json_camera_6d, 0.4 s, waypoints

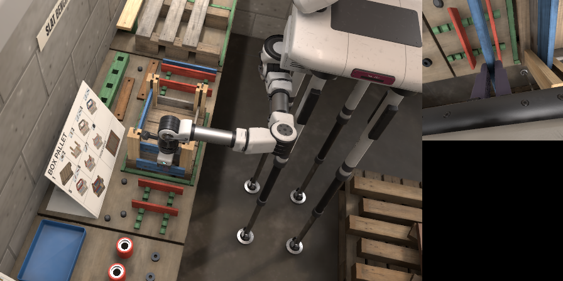R -157 90 1615, -12 58 81, 17 -79 59, 9. Base. Camera 1583, 12 -57 -81
{"arm": {"position": [-0.157, 0.090, 1.615], "rotation": [-0.979, -0.205, 0.005, 0.168, -0.789, 0.591], "gripper": 0.009}, "base": [0.000, 0.000, 0.000]}

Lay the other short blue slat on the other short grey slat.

{"arm": {"position": [-0.135, -0.044, 1.591], "rotation": [-0.979, -0.203, 0.006, 0.168, -0.793, 0.586], "gripper": 0.000}, "base": [0.000, 0.000, 0.000]}
